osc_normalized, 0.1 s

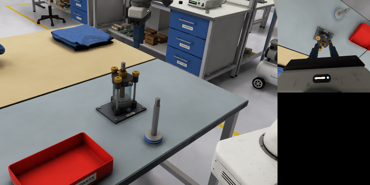R 477 328 293, -1 0 -100, -76 65 0, 35. Camera -327 716 611, 77 -39 -50, -41 -91 7

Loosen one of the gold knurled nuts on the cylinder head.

[0.033, -0.015, -0.057, 0.000, 0.000, 0.000, 0.36]
